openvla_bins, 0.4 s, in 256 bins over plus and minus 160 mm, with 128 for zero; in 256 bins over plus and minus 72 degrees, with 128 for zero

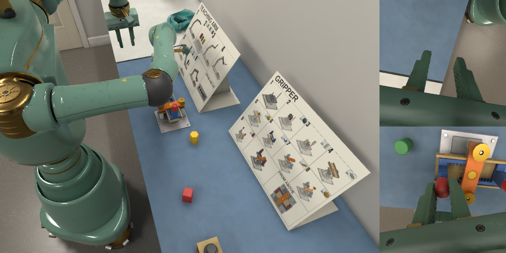R -90 -162 1043, -1 64 77, 61 61 -51, 19. L -240 -318 1027, 0 63 78, -95 24 -20, 33. Base. Camera 847, 0 -64 -77

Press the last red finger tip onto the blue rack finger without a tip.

128 133 134 128 128 128 22 128 128 128 128 128 128 77 128 128 128
